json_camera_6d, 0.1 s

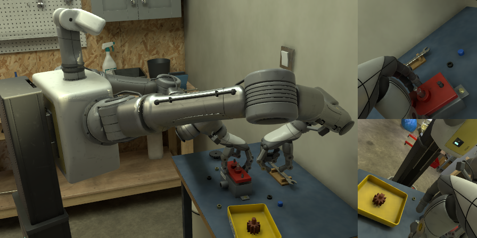R 286 154 1037, 4 93 37, -100 1 9, 10, tips 17 32 122, 18 69 124, 7 47 79, -11 44 71. L 200 176 1212, 4 93 37, -96 13 -24, 51, tips 13 -16 134, 26 -83 135, 7 -83 135, -11 -46 60. Base. Camera 692, -4 -93 -37
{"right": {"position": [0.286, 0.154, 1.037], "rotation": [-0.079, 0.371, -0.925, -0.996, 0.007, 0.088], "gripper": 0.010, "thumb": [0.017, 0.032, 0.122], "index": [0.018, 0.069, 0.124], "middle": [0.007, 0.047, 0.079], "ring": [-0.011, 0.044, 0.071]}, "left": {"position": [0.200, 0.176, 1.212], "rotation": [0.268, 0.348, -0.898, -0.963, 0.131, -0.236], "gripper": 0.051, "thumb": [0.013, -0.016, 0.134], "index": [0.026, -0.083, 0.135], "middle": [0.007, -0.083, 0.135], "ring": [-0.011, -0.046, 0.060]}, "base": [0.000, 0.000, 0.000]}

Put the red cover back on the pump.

{"right": {"position": [0.285, 0.154, 1.036], "rotation": [-0.079, 0.371, -0.925, -0.996, 0.007, 0.088], "gripper": 0.011, "thumb": [0.016, 0.032, 0.122], "index": [0.018, 0.069, 0.124], "middle": [0.007, 0.047, 0.080], "ring": [-0.011, 0.044, 0.071]}, "left": {"position": [0.200, 0.181, 1.214], "rotation": [0.268, 0.348, -0.898, -0.963, 0.130, -0.237], "gripper": 0.036, "thumb": [0.011, -0.034, 0.131], "index": [0.025, -0.074, 0.134], "middle": [0.007, -0.074, 0.133], "ring": [-0.011, -0.046, 0.060]}, "base": [0.000, 0.000, 0.000]}
